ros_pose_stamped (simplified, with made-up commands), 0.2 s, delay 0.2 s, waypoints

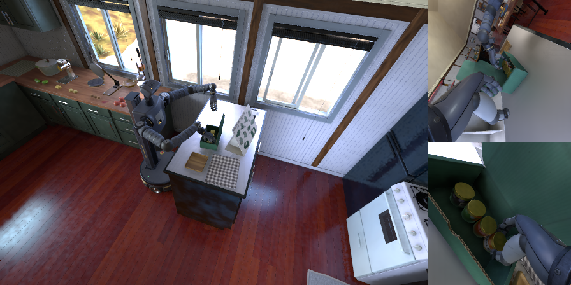R 617 -76 44, 5 -13 -99, 94 35 0, 39, tips 15 20 124, 24 74 125, 6 74 125, -10 43 56, -22 42 51. L 580 265 165, 41 -20 -89, 8 98 -18, 45, tips 15 -17 124, 21 -76 125, 4 -76 125, -12 -77 121, -28 -79 109. Base. Camera 885 -1241 1327, -13 67 -73, 97 23 4
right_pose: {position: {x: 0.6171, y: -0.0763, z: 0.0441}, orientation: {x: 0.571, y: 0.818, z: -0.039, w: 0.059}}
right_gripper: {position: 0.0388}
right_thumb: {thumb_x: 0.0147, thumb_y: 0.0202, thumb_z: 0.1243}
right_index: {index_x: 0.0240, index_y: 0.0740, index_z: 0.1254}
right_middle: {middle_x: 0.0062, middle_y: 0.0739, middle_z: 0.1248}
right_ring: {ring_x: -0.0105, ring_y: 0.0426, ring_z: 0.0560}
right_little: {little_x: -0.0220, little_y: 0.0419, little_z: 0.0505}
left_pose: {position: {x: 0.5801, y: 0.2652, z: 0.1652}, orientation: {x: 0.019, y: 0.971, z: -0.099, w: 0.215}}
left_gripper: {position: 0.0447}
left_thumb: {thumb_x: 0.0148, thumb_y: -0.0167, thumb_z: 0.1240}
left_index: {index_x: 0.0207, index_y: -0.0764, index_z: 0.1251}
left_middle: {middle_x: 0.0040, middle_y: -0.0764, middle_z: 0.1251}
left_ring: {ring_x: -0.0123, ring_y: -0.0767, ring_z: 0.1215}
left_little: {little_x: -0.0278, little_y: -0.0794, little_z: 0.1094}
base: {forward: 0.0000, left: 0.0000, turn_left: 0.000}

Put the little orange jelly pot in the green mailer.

right_pose: {position: {x: 0.6167, y: -0.0771, z: 0.0380}, orientation: {x: 0.571, y: 0.818, z: -0.040, w: 0.057}}
right_gripper: {position: 0.0456}
right_thumb: {thumb_x: 0.0156, thumb_y: 0.0158, thumb_z: 0.1243}
right_index: {index_x: 0.0243, index_y: 0.0777, index_z: 0.1253}
right_middle: {middle_x: 0.0061, middle_y: 0.0777, middle_z: 0.1247}
right_ring: {ring_x: -0.0098, ring_y: 0.0421, ring_z: 0.0558}
right_little: {little_x: -0.0216, little_y: 0.0419, little_z: 0.0504}
left_pose: {position: {x: 0.5814, y: 0.2648, z: 0.1648}, orientation: {x: 0.019, y: 0.972, z: -0.099, w: 0.214}}
left_gripper: {position: 0.0451}
left_thumb: {thumb_x: 0.0146, thumb_y: -0.0173, thumb_z: 0.1245}
left_index: {index_x: 0.0207, index_y: -0.0772, index_z: 0.1252}
left_middle: {middle_x: 0.0038, middle_y: -0.0759, middle_z: 0.1255}
left_ring: {ring_x: -0.0123, ring_y: -0.0764, ring_z: 0.1214}
left_little: {little_x: -0.0277, little_y: -0.0789, little_z: 0.1090}
base: {forward: 0.0000, left: 0.0000, turn_left: -0.001}
